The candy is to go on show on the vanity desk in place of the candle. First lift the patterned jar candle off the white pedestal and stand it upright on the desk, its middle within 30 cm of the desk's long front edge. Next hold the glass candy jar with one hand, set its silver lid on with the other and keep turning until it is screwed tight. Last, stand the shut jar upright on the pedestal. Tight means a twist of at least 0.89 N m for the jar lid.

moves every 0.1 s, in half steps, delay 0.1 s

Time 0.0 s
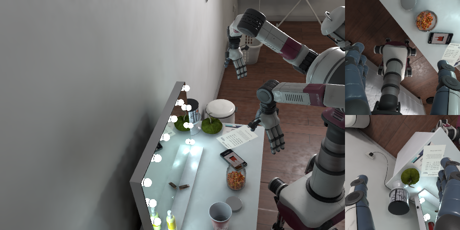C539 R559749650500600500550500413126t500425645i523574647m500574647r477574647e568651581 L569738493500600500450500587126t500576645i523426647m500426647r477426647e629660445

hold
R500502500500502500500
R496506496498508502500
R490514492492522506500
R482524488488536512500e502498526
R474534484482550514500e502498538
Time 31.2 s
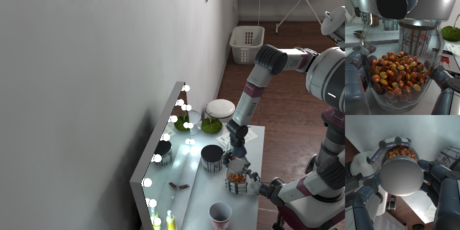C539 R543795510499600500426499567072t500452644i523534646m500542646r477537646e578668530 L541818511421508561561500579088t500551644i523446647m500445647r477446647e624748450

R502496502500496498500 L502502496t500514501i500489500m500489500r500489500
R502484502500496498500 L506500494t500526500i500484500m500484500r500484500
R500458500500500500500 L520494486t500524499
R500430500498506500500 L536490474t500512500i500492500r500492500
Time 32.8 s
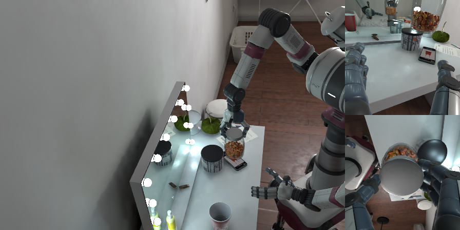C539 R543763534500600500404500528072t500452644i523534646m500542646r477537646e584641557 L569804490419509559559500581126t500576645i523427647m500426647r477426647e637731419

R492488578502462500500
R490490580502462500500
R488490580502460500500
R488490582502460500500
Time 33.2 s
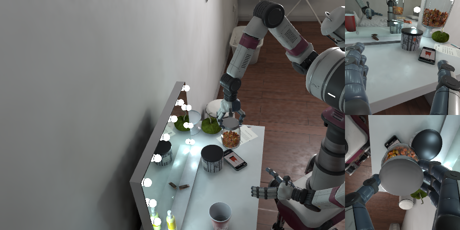C539 R541761550500600499400500500072t500452644i523534646m500542646r477537646e582638572 L569804490420509559559500581126t500576645i523427647m500426647r477426647e637731419

R488488582502462500500
R490490580500462500500e500502584
R490490580500462500500e502506584
R488488580502462500500e508508580
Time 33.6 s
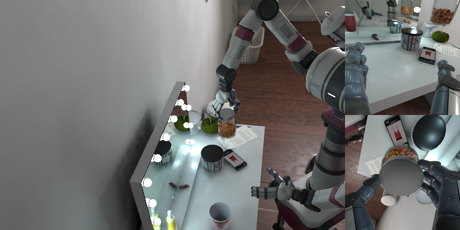C539 R538759567500600499404500471072t500452644i523534646m500542646r477537646e582638590 L569804490420509559559500581126t500576645i523427647m500426647r477426647e637731419

R486488580502462500500
R484486578502462500500
R482486578502462500500
R482486578502462500500
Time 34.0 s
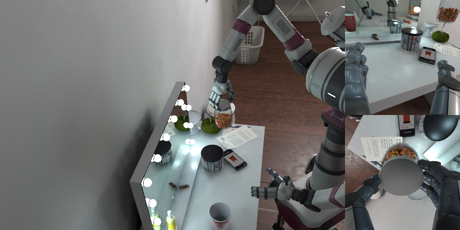C539 R535757586500600499419500442072t500452644i523534646m500542646r477537646e584641611 L569804490420509559559500581126t500576645i523427647m500426647r477426647e637731419

R482488578502462502500
R476488574502462502500e512514542
R462488568502464500500e496514518
R446490562502466500500e480516502
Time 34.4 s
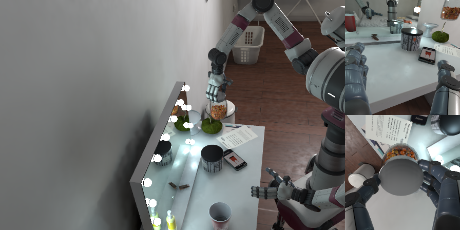C539 R530756603500600499438499421072t500452644i523534646m500542646r477537646e586645621 L569804490420509559559500581126t500576645i523427647m500426647r477426647e637731419

R428494554502468500500e466530502
R412496546502470502500e456548510
R404498541500472502500e450560514
R404502539500474502500e446564508
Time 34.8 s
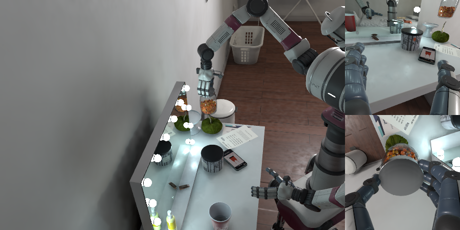C539 R516755613501600500456500410072t500452644i523534646m500542646r477537646e580651623 L569804490420509559559500581126t500576645i523427647m500426647r477426647e637731419

R414510534502478502500e448564500
R428520526502484502500
R448532518502490502500
R466540510500494502500
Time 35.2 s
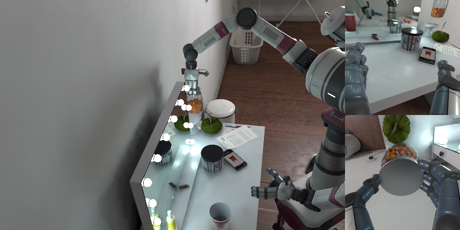C539 R498758620501600500471500404072t500452644i523534646m500542646r477537646e569665624 L569804490420509559559500581126t500576645i523427647m500426647r477426647e637731419

R478542506
R484538502
R490526500
R494514500
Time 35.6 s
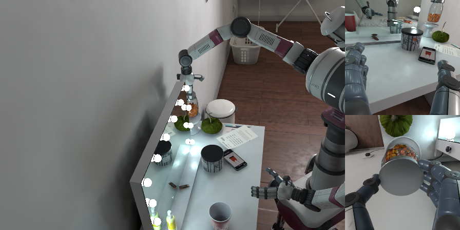C539 R492768622501600500473500404072t500452644i523534646m500542646r477537646e563675622 L569804490420509559559500581126t500576645i523427647m500426647r477426647e637731419

R498504500
hold
hold
hold
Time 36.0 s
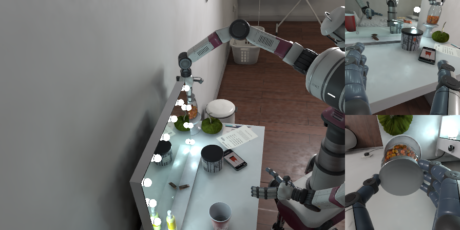C539 R491770622500600500473500404072t500452644i523534646m500542646r477537646e562676621 L569804490420509559559500581126t500576645i523427647m500426647r477426647e637731419

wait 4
R502496500
R502502500
R502506500
R500508498
R500506498
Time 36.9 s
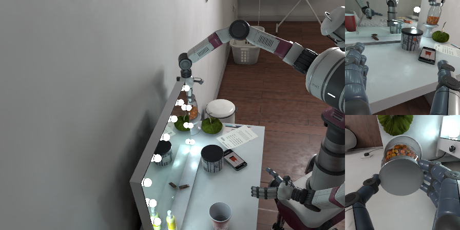C539 R492772622500600500473500404072t500452644i523534646m500542646r477537646e562677621 L569804490420509559559500581126t500576645i523427647m500426647r477426647e637731419

R500506500
R500496500
hold
hold
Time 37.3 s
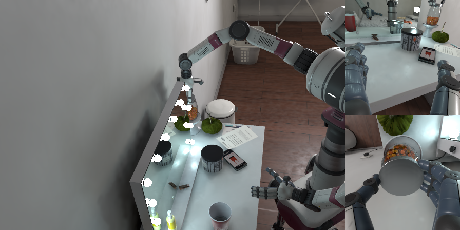C539 R491772622500600500473500404072t500452644i523534646m500542646r477537646e562677621 L569804490420509559559500581126t500576645i523427647m500426647r477426647e637731419

hold
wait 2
R500498500
R500502500
hold
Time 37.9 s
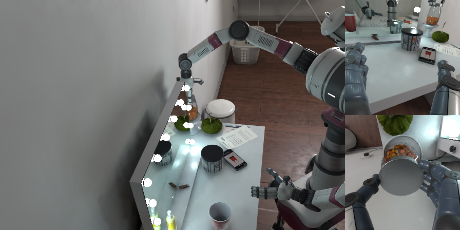C539 R491772622500600500473500404072t500452644i523534646m500542646r477537646e562677621 L569804490420509559559500581126t500576645i523427647m500426647r477426647e637731419

hold
hold
R500496500
hold
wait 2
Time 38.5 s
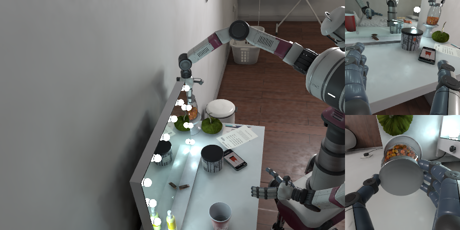C539 R491772622500600499473500404072t500452644i523534646m500542646r477537646e562677621 L569804490420509559559500581126t500576645i523427647m500426647r477426647e637731419

R500502500t500536493i500482496m500480497r500478496
Rt500516499i500492499m500491499r500490499
R500504498t500499500i500501500m500501500r500501500
R500504498t500498500i500502500m500502500r500502500
Rt500498500i500503500m500503500r500503500
Rt500498500i500504500m500504500r500504500
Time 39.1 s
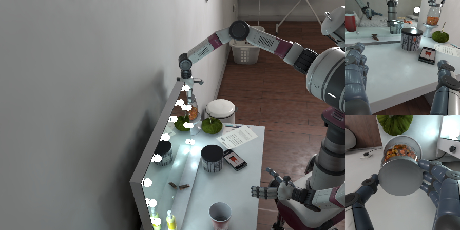C539 R492772622500600500473500404077t500449644i523536646m500544646r477539646e562677621 L569804490420509559559500581126t500576645i523427647m500426647r477426647e637731419

R500502500t500493500i500515500m500509500r500513500
Rt500483500i500523500m500516500r500521500
Rt500483500i500522500m500516500r500520500
Rt500491500
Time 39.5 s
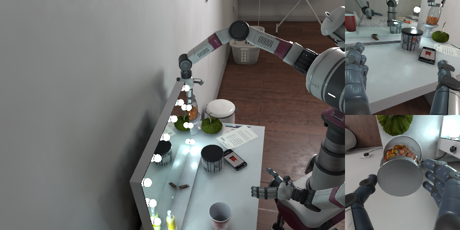C539 R492772622500600500473500404100t500438645i523554647m500556647r477555647e562677621 L569804490420509559559500581126t500576645i523427647m500426647r477426647e637731419

Rt500499500
Rt500503500m500501500
Rt500502500
hold
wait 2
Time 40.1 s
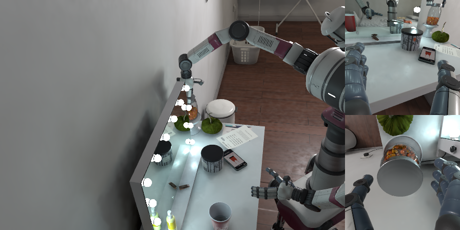C539 R492772622500600500473500404110t500435645i523563647m500563647r477563647e562677621 L569804490420509559559500581126t500576645i523427647m500426647r477426647e637731419

hold
R500498500
hold
R500492500502500502500
R502484500502500506500
R506472498504500514500
